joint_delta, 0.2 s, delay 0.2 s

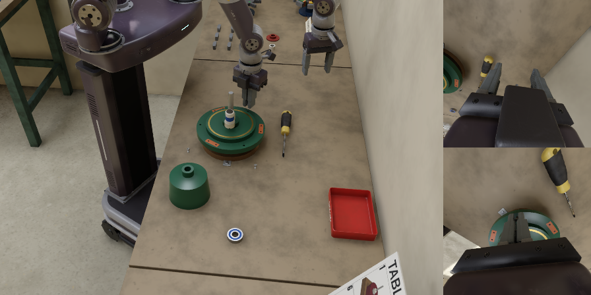R joints -35 42 31 79 0 27 126, 410 56 93, 0 0 -100, 100 -1 0, 8. L joints 8 53 3 85 0 39 127, 531 259 153, 0 0 -100, 70 71 0, 64. Torso joints 788. Base. Camera 1015 -925 944, -44 60 -67, 81 58 -1

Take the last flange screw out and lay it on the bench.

R448559485447497512555492 L500501500499500501501500 B500500500
